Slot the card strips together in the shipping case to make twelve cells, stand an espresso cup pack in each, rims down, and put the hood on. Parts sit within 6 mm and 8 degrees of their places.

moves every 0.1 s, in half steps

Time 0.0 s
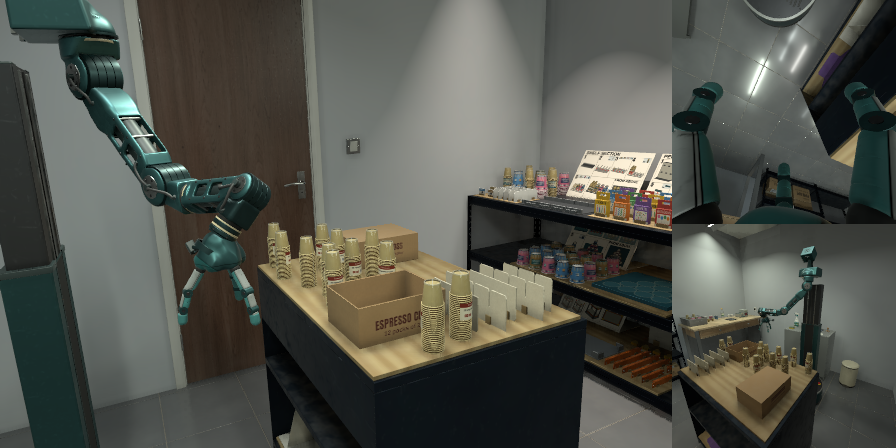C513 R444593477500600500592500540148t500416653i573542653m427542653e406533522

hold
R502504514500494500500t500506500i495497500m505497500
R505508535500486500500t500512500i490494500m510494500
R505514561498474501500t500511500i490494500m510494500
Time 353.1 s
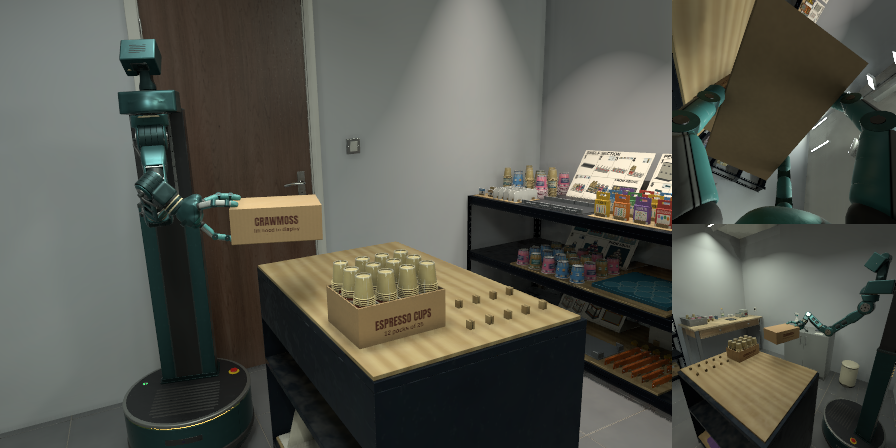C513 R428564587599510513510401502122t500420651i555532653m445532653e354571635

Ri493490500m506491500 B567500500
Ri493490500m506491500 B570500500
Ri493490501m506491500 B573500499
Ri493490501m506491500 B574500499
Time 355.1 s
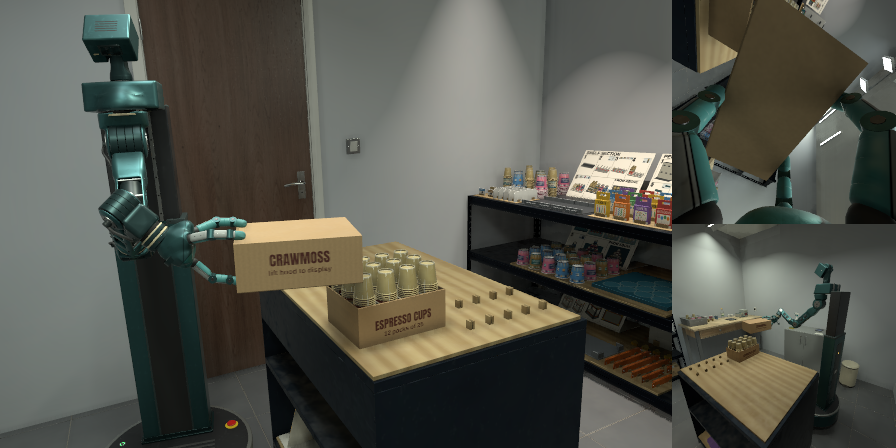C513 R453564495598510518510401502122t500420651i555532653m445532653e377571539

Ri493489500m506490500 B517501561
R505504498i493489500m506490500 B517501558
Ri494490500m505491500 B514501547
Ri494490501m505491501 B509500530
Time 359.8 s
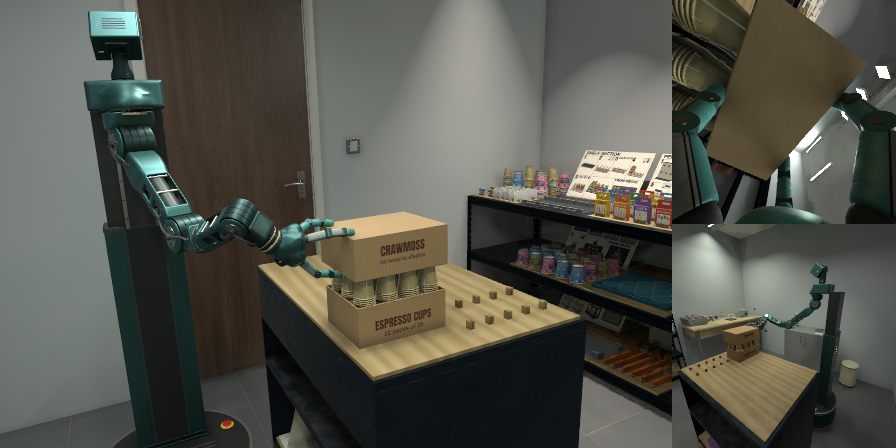C513 R502574524590507542507400503121t500420651i555532653m445532653e406568545

R491550495502500495500i493490500m505491500
R492550497502500495500i494490500m505491500
R492542497502500495500i494490500m505491500
R492536497502500495500i494490501m505491501
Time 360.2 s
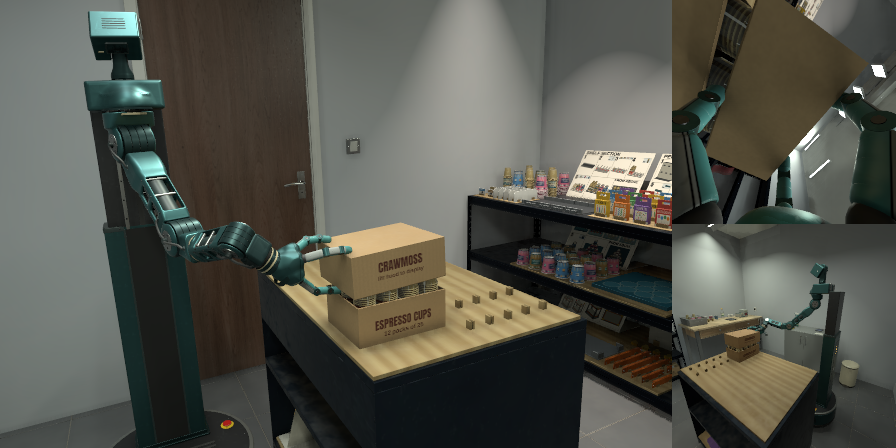C513 R500584523591503542503400501122t500420651i556532652m445532653e403571546

R495526498502500495500i493489501m505491501
R497520499503500497500i493489501m505491501
R497518499503502497500i493489500m505491500
R497516499i493490500m505491500
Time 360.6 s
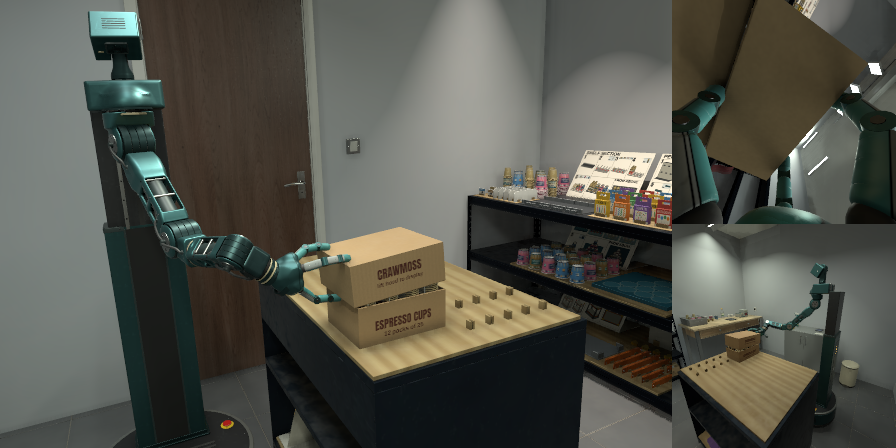C513 R500588523591500542500400500121t500420651i555532653m445532653e402572547

R498514501501500497500i493490500m505491500
Ri494490500m505491500
Ri494490501m505491501
Ri493490501m505491501
Ri493490501m505491501
Rt500517503i494491500m504492500
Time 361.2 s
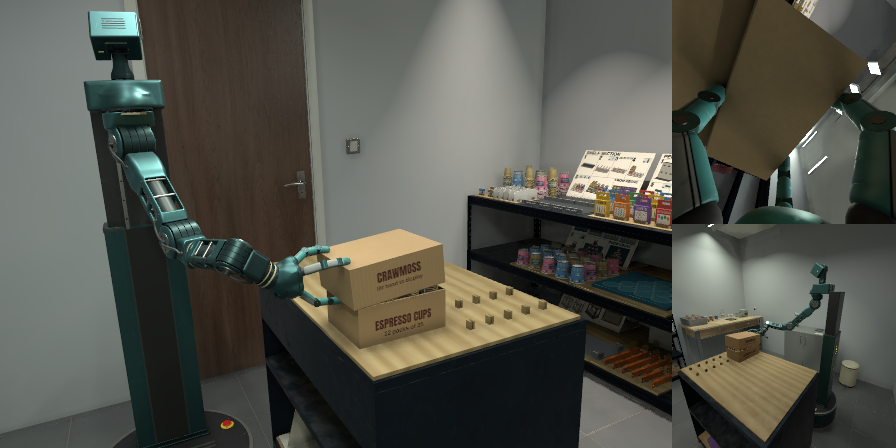C513 R499589523591500542500400500122t500420651i556532653m445532653e402572547

R503502501t500516503i495492500m504493500
R503504501t500515503i496492501m503493500
R505502502499500503500i496493501m503493500
R506502504498500505500t500514503i496493501m503494500
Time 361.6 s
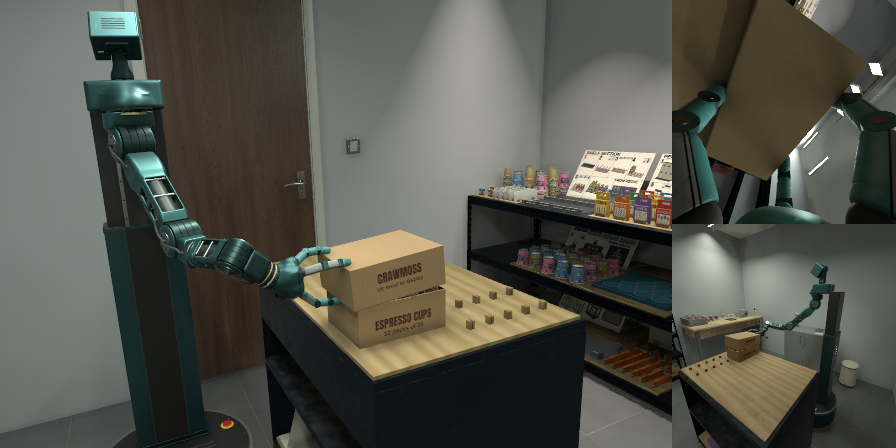C513 R500590523591502542502400500122t500420651i556532653m445532653e402572547

R508500503496500506500i496493501m503494501
R506500504496500506500i496493501m503494501
R506500504496500506500i496493501m503494501
R506500504497500508500i496493500m503494500
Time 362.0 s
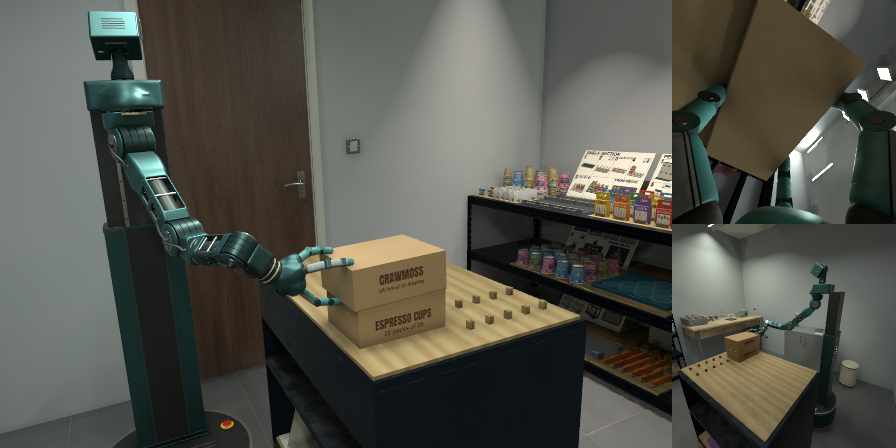C513 R501590523591507542506400503122t500420651i556532653m444532653e403571547

R508500503497500508500t500512503i493496501m507496501
R508504503
R505510502500500504500
R503514503499500503500
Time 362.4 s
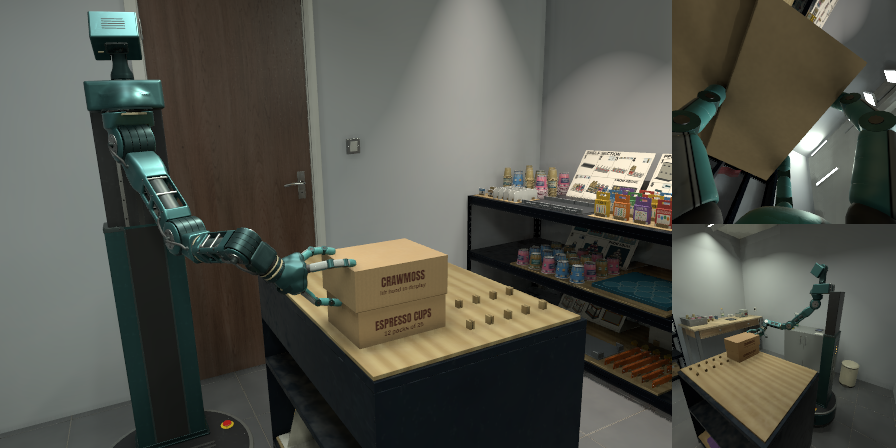C513 R502591524590512542511401504122t500420652i556532653m445532653e405570547

R501518502
R501522502
R501522502
R500518500
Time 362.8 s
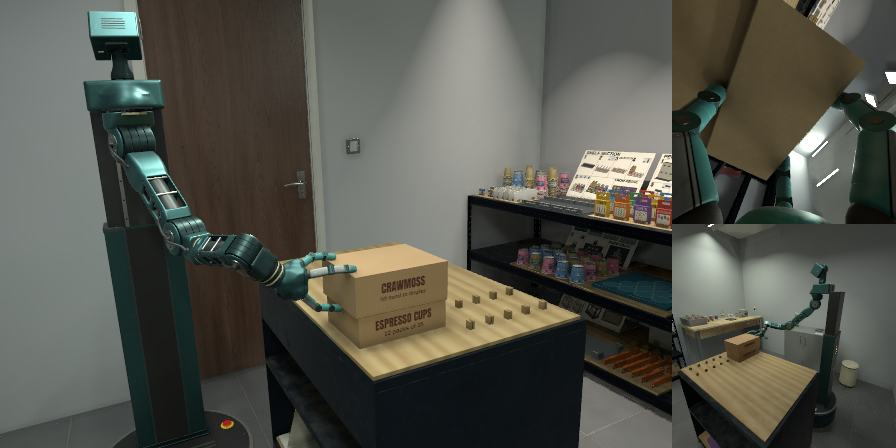C513 R502595524590512542511401505122t500420652i556532653m445532653e405570547

hold
hold
R503502501
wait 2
Ri493496500
Rt500510502i497498500m503498500
Rt500505502i505503501m494503501
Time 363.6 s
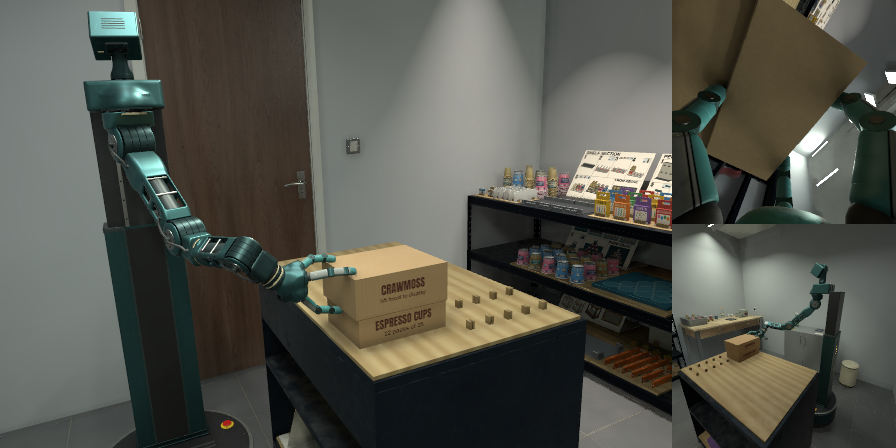C513 R502596524590511542510401505122t500420652i556532653m444532653e405570547

Rt500500501i512507500m487507500
Ri513508499m486508499
Ri512507498m489507498
Rt500498500i505503499m495503499
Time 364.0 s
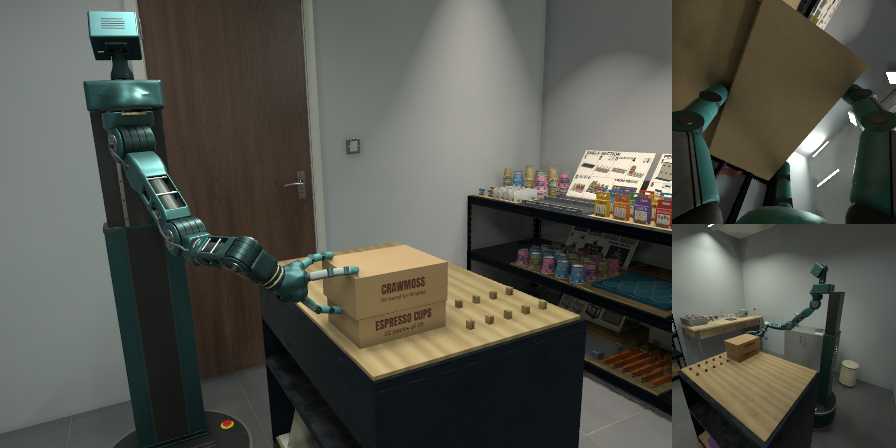C513 R502596524590512542511401505144t500421653i570541653m430541653e405570547

Ri501501500m499500500
Rt500498499
Ri499499500
hold
hold
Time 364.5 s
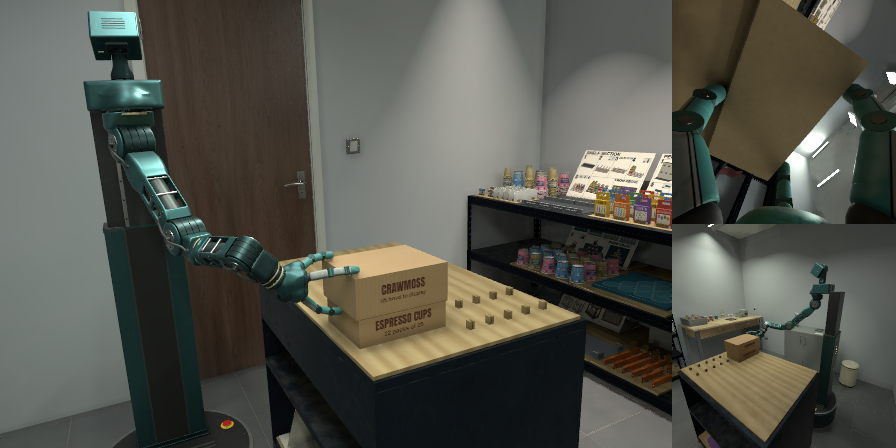C513 R502596524590512542511401505145t500419652i570540653m430541653e405570547

R489498496t500497500i502501500m499501500
R478496490t500495500i503502500m497502500
R469496483
R463494481t500499501
